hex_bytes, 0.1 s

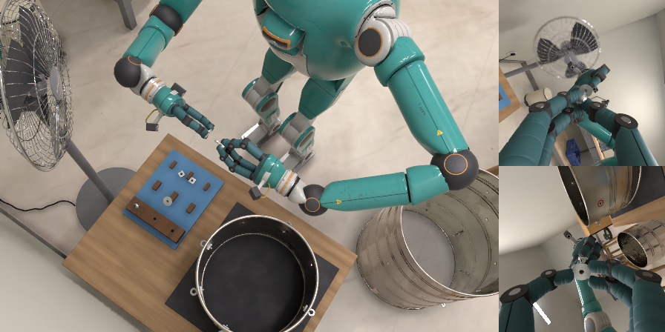R -52 983 453, 79 13 -60, 16 90 40, 17, tips 0 -19 130, 12 16 131, -12 15 131. L -12 994 428, -85 -7 52, 25 -93 29, 0, tips 0 6 144, 12 -7 146, -12 -1 145. Base. Camera 1253, 4 93 36, 100 -4 0

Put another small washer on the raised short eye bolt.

810804838800800800FA9800800800800800800800800800800800800800800800FFF800800800800800800800800800800800800
